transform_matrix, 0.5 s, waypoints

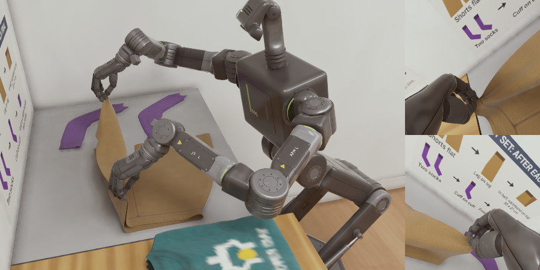R 526 -326 1022, 17 -4 -98, 96 -22 18, 0, tips 16 50 120, 22 58 126, 4 54 124, -13 51 122, -28 53 109. L 605 97 925, 17 -4 -98, -96 22 -17, 0, tips 14 -50 120, 22 -59 126, 5 -58 125, -12 -52 122, -27 -54 109. Base. Camera 860 1222 1746, -35 -79 -50, -90 43 -5
right matrix: 0.222 0.960 0.173 0.526 0.975 -0.218 -0.044 -0.326 -0.004 0.178 -0.984 1.022; gripper: 0.000; thumb: 0.016 0.050 0.120; index: 0.022 0.058 0.126; middle: 0.004 0.054 0.124; ring: -0.013 0.051 0.122; little: -0.028 0.053 0.109
left matrix: -0.223 -0.960 0.169 0.605 -0.975 0.220 -0.037 0.097 -0.002 -0.173 -0.985 0.925; gripper: 0.000; thumb: 0.014 -0.050 0.120; index: 0.022 -0.059 0.126; middle: 0.005 -0.058 0.125; ring: -0.012 -0.052 0.122; little: -0.027 -0.054 0.109
base: 0.000 0.000 0.000

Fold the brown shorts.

right matrix: 0.222 0.957 0.189 0.502 0.975 -0.217 -0.047 -0.321 -0.004 0.195 -0.981 1.030; thumb: 0.021 0.081 0.099; index: 0.019 0.033 0.114; middle: 0.005 0.044 0.119; little: -0.027 0.053 0.109
left matrix: -0.223 -0.956 0.192 0.591 -0.975 0.220 -0.040 0.100 -0.004 -0.196 -0.981 0.929; thumb: 0.021 -0.079 0.099; index: 0.019 -0.033 0.113; middle: 0.005 -0.046 0.119
